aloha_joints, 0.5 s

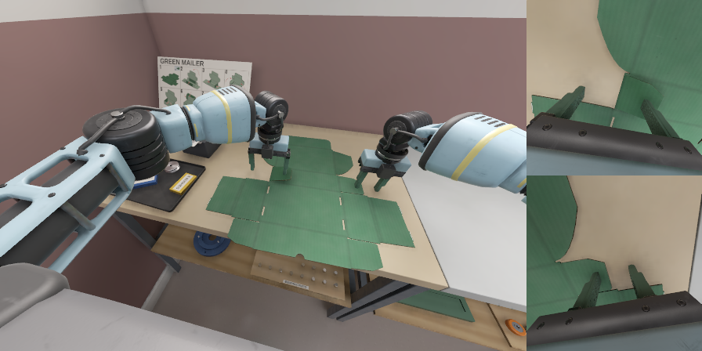R joints 119 30 -98 65 -86 82 -144, 640 -233 14, 1 2 -100, -1 -100 -2, 50. L joints 120 11 -96 56 -86 86 -134, 637 90 30, 0 0 -100, 2 -100 0, 100. Torso joints 379. Base. Head 12 45. Camera 202 17 434, 69 15 -71, 21 -98 0
[2.087, 0.190, -1.675, 0.982, -1.502, 1.496, -2.338, 0.91, 2.080, 0.516, -1.708, 1.137, -1.495, 1.431, -2.519, 0.45, 0.379, 0.000, 0.000, 0.000, 0.208, 0.785]

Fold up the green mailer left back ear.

[2.061, 0.082, -1.676, 0.885, -1.513, 1.478, -2.324, 0.91, 2.101, 0.538, -1.707, 1.152, -1.496, 1.460, -2.528, 0.46, 0.379, 0.000, 0.000, 0.000, 0.207, 0.785]
